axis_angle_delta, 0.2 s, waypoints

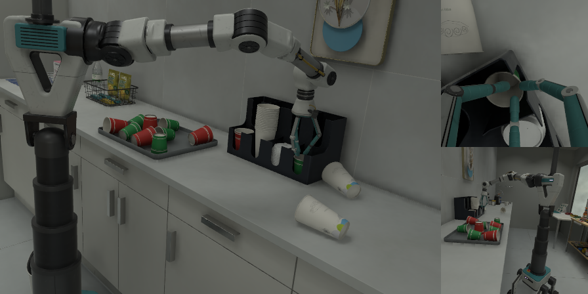R 229 -824 1008, 8 -7 -99, 23 97 -5, 18, tips 0 -15 199, 13 8 199, -13 8 199. Base. Camera -1255 -539 1486, 95 0 -31, 3 -100 8

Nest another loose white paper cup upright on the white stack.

position: -5.2 0.4 5.4; rotation: -0.42 0.61 0.67 9.2; gripper: 3.0; thumb: 0.0 -0.6 0.0; index: 0.6 0.3 -0.1; middle: -0.5 0.3 0.0
base: 0.0 -0.1 0.0
